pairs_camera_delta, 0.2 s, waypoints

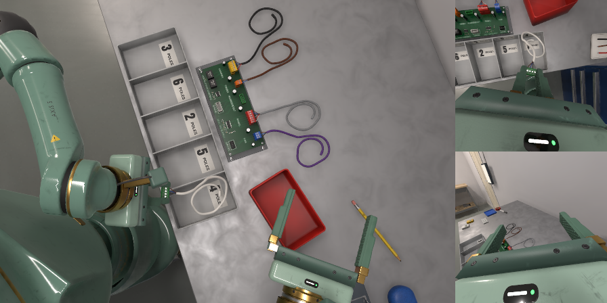R 150 88 544, 34 -91 25, 94 30 -16, 110. L -121 75 679, 41 13 90, -4 99 -13, 19. Camera 870, 1 -11 -99

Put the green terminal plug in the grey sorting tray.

R: position x=+0 y=+0 z=+0 | L: position x=-6 y=+9 z=-1 rotation rx=-0.4 ry=+0.2 rz=+0.9 grip=-19
